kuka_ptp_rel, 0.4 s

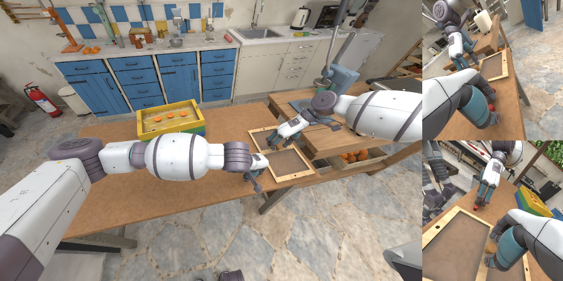R joints 91 81 -84 102 121 -60 -81, 559 -439 45, 1 0 -100, 6 100 0, 44, tips 21 26 153, 30 90 155, 6 90 154. L joints 92 15 -95 119 39 -64 44, 442 -248 28, -1 0 -100, -41 91 0, 34, tips 21 -31 153, 30 -85 154, 6 -85 155. Torso joints 448. Base. Head -12 50. Camera 207 -16 600, 63 -13 -77, -21 -98 0

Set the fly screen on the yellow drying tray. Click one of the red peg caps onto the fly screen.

R: PTP_REL {A1 0.98, A2 -0.09, A3 -1.31, A4 -0.15, A5 0.21, A6 0.30, A7 -0.27}
R: GRIP(42.9)
R: SET_thumb({thumb_x -0.1, thumb_y 1.6, thumb_z 0.0})
L: PTP_REL {A1 -0.13, A2 -0.05, A3 -0.07, A4 -0.03, A5 -0.19, A6 -0.01, A7 0.05}
L: GRIP(33.2)
L: SET_middle({middle_x 0.0, middle_y 1.0, middle_z 0.0})
